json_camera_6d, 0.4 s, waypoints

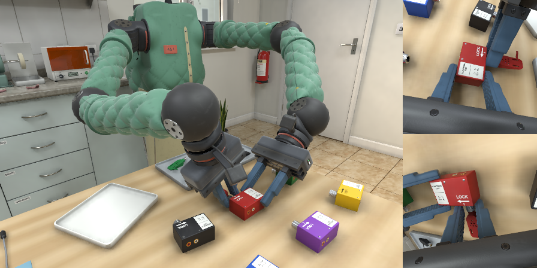R 54 123 490, 34 75 57, -69 61 -39, 18. L 110 120 496, -60 76 -26, -64 -27 72, 40. Camera 320, -3 -93 -36
{"right": {"position": [0.054, 0.123, 0.490], "rotation": [0.639, 0.267, -0.721, -0.692, 0.610, -0.387], "gripper": 0.018}, "left": {"position": [0.110, 0.120, 0.496], "rotation": [-0.476, -0.597, -0.646, -0.641, -0.267, 0.720], "gripper": 0.040}}

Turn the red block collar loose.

{"right": {"position": [0.057, 0.122, 0.491], "rotation": [0.637, 0.268, -0.722, -0.770, 0.197, -0.606], "gripper": 0.018}, "left": {"position": [0.110, 0.121, 0.495], "rotation": [-0.474, -0.598, -0.646, -0.642, -0.268, 0.718], "gripper": 0.000}}
